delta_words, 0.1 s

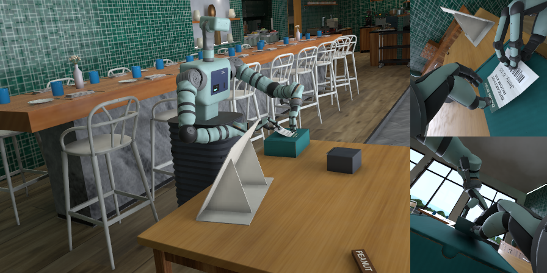R 320 523 1965, 87 49 -9, 43 -82 -37, 0, tips 13 33 104, 17 41 105, 3 43 105. L 392 526 1929, 5 100 -2, 33 0 94, 36, tips 13 -15 104, 18 -64 105, 3 -64 105. Base. Camera 642, -3 26 96, 100 10 0

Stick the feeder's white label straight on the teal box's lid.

R left 2 down 1 away 1 ccw 2t503510496i500496497m500499499 L left 2 down 8 away 1 tipaway 0 open 1t500500500i500500500m500500500 B500500500
